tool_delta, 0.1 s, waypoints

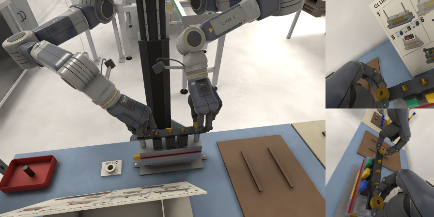R -86 450 381, -1 100 0, 99 1 -16, 18, tips 14 30 124, 25 63 125, 6 63 125, -10 40 61, -21 40 55. L 86 450 401, 1 100 0, -32 0 95, 18, tips 15 -30 124, 25 -63 126, 6 -63 125, -9 -40 60, -21 -40 54. Base. Camera 1483, -3 69 72, 100 4 0

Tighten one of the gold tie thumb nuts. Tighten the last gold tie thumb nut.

R500500500500499542485t505525491i497484495m499488495r500500498l500500498 L500500500500501542485t502477492i497513496m500510496r499499497l500500499 B500500500
